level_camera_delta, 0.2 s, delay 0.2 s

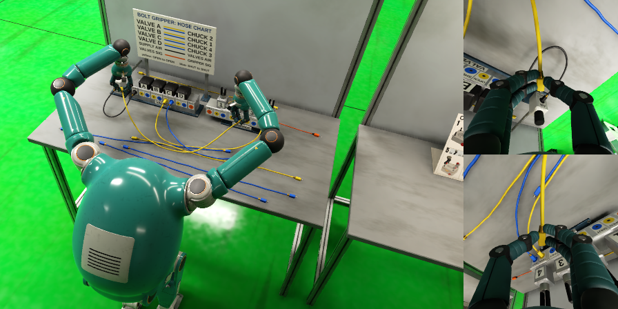R 131 1126 1276, 4 100 3, -63 0 77, 6, tips 0 -10 144, 12 11 146, -12 13 146. L -431 1128 1454, -13 99 6, -95 -11 -28, 6, tips 0 12 144, 12 -10 146, -12 -12 147. Base. Camera 1293, 6 73 69, 100 -8 0

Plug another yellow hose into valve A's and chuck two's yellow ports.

R469543569501464500494t500519490i500485493m500483493 L541547545498536503494t500481490i500514493m500516492 B500500500
